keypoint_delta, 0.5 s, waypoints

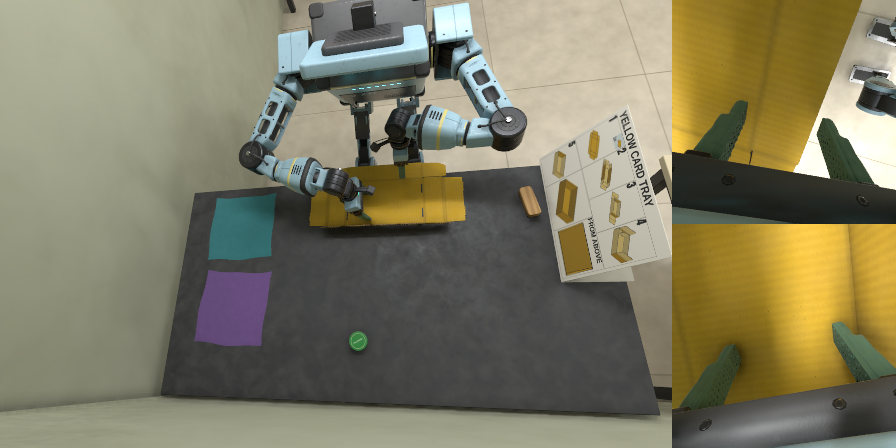R -151 1218 543, 33 94 1, 3 0 -100, 91. L -19 1201 673, 0 98 -18, 3 18 98, 70. Base. Camera 2036, -20 91 36, 98 21 0

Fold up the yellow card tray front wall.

R500512502497502504500502496 L498527514501504465499480471 B500500500
